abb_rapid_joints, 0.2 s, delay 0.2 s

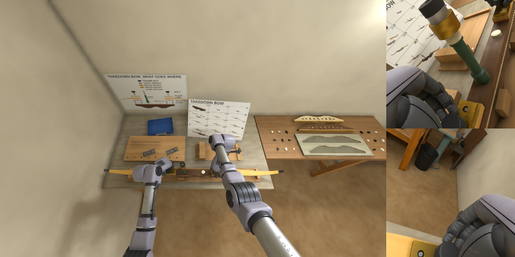R joints 40 -10 31 10 -104 -152, 461 -157 111, 0 0 -100, -94 34 0, 29, tips 15 25 124, 22 69 125, 5 68 125, -11 40 66, -27 38 59. L joints 3 -7 90 20 -67 -47, 462 152 112, -1 0 -100, -74 68 0, 31, tips 15 -23 124, 22 -69 125, 5 -70 125, -11 -40 66, -27 -38 59. Torso joints 719. Base. Head 0 58. Camera 229 0 968, 53 0 -85, 0 -100 0
T_ROB_R: MoveAbsJ [40.1,-9.6,30.8,9.6,-104.1,-152.2], vmax, fine, tool0;
T_ROB_R: g_MoveTo 28.7;
T_ROB_R: Set_thumb [15.0,24.9,124.5];
T_ROB_R: Set_index [22.4,68.9,125.3];
T_ROB_R: Set_middle [5.0,68.2,125.2];
T_ROB_R: Set_ring [-11.3,39.9,66.1];
T_ROB_R: Set_little [-27.0,37.5,59.3];
T_ROB_L: MoveAbsJ [2.7,-6.8,90.0,19.6,-66.5,-47.5], vmax, fine, tool0;
T_ROB_L: g_MoveTo 31.1;
T_ROB_L: Set_thumb [14.9,-23.5,123.9];
T_ROB_L: Set_index [22.5,-69.5,125.2];
T_ROB_L: Set_middle [5.0,-69.6,124.8];
T_ROB_L: Set_ring [-11.3,-40.2,66.0];
T_ROB_L: Set_little [-27.1,-37.7,59.2];
Set_torso [718.7];
Set_base [0.0,0.0,0.0];
Set_head [0.0,57.9];

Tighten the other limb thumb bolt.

T_ROB_R: MoveAbsJ [35.6,-7.4,40.8,17.8,-104.8,-138.4], vmax, fine, tool0;
T_ROB_R: g_MoveTo 8.3;
T_ROB_R: Set_thumb [20.0,65.1,106.2];
T_ROB_R: Set_index [20.4,48.2,118.2];
T_ROB_R: Set_middle [5.0,50.2,117.1];
T_ROB_R: Set_ring [-11.3,39.9,63.1];
T_ROB_R: Set_little [-27.0,37.5,55.9];
T_ROB_L: MoveAbsJ [6.6,-4.0,86.5,28.0,-74.1,-61.5], vmax, fine, tool0;
T_ROB_L: g_MoveTo 27.8;
T_ROB_L: Set_index [22.4,-67.5,125.2];
T_ROB_L: Set_middle [5.0,-68.2,125.0];
T_ROB_L: Set_ring [-11.4,-40.4,65.6];
T_ROB_L: Set_little [-27.1,-37.8,58.6];
